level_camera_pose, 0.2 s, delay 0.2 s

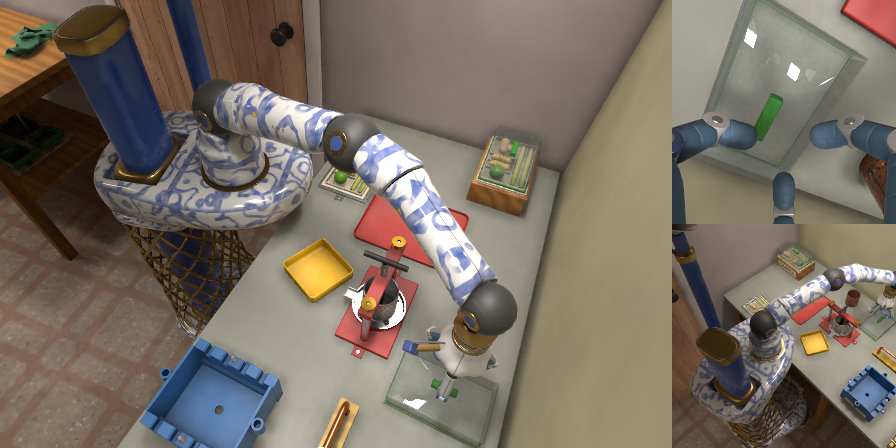R 211 788 282, -1 100 1, 49 0 87, 44, tips 0 -30 132, 26 15 133, -26 15 133. Base. Camera 882, 0 78 63, 100 0 0
R553697320499600501549500587044t500500500i500500500m500500500 B500500500

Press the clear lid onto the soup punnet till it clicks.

R552698319499600500546500589044
